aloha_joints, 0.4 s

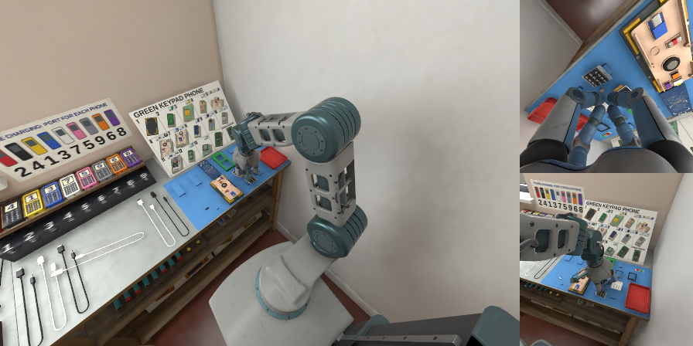R joints 86 -97 16 112 12 37 -13, 493 -150 55, 27 -12 -95, 93 27 23, 12, tips 0 -15 158, 15 0 158, 0 15 157, -15 0 157. Torso joints 479. Base. Camera 5 119 666, 54 -37 -76, -57 -82 0
[1.503, -1.685, 0.278, 1.956, 0.216, 0.644, -0.230, 0.07, 0.000, -0.015, 0.158, 0.015, 0.000, 0.158, 0.000, 0.015, 0.157, -0.015, 0.000, 0.157, 0.479, 0.000, 0.000, 0.000]

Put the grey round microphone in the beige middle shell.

[1.457, -1.622, 0.355, 1.897, 0.256, 0.677, -0.171, 0.08, 0.000, -0.015, 0.158, 0.015, 0.000, 0.158, 0.000, 0.015, 0.158, -0.016, 0.000, 0.158, 0.479, 0.000, 0.000, 0.000]
